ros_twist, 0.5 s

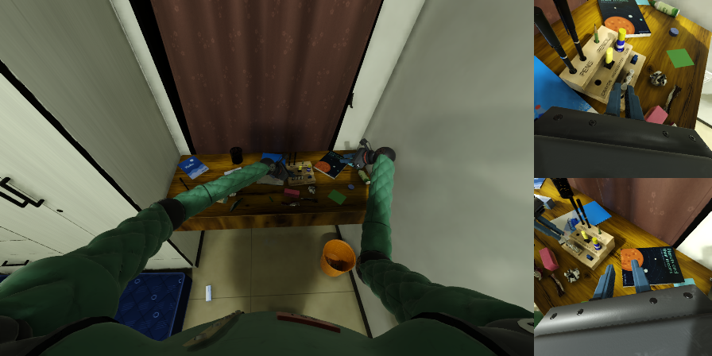R 904 -432 183, 58 54 -61, 76 -62 18, 29. L 879 -156 84, 30 -71 -64, -92 -38 0, 9. Base. Camera 144 -4 912, 65 -1 -76, -1 -100 0

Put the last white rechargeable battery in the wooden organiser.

right_twist: {linear: {x: 0.000, y: 0.000, z: 0.000}, angular: {x: 0.00, y: 0.00, z: 0.00}}
right_gripper: {position: 0.029}
left_twist: {linear: {x: -0.003, y: 0.003, z: -0.017}, angular: {x: -0.02, y: 0.00, z: 0.00}}
left_gripper: {position: 0.000}
cmd_vel: {linear: {x: 0.000, y: 0.000}, angular: {z: 0.000}}
